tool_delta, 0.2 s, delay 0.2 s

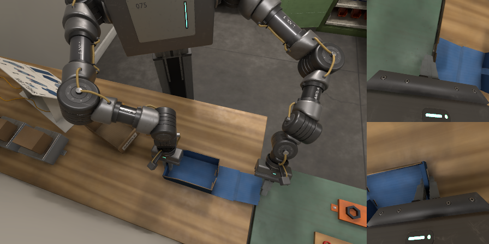R -127 814 238, -8 97 -23, -95 -1 32, 9. L 233 809 135, -18 82 -54, -95 0 32, 0. Base. Camera 843, -7 88 48, 100 8 0

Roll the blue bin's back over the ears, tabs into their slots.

R499500505501499500497 L537525452484500488500
